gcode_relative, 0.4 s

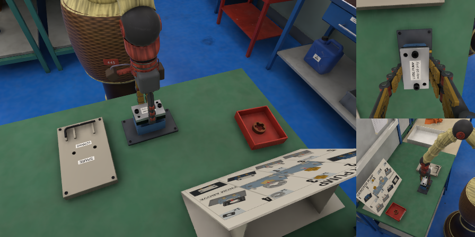R 523 150 89, 1 0 -100, -96 -26 -1, 55. Base. Camera 953 166 619, -59 11 -80, 11 99 5

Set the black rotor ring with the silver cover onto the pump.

G91 G1 X0.1 Y0.5 Z-3.4 A0.0 B0.0 C0.0 S45.8
